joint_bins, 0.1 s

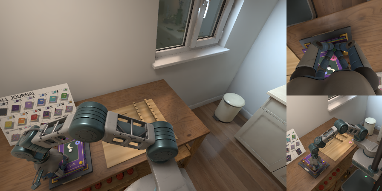R joints 3 -76 51 73 0 56 40, 366 456 75, 0 0 -100, 83 55 0, 12, tips 0 -16 157, 16 0 157, 0 16 157, -16 0 157. Torso joints 578. Base. Camera 18 136 795, 69 -24 -69, -33 -94 0

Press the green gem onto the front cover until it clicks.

128 128 128 128 128 128 128 0 128 128 128 128 128 128 128 128 128 128 128 128 128 128 128 128
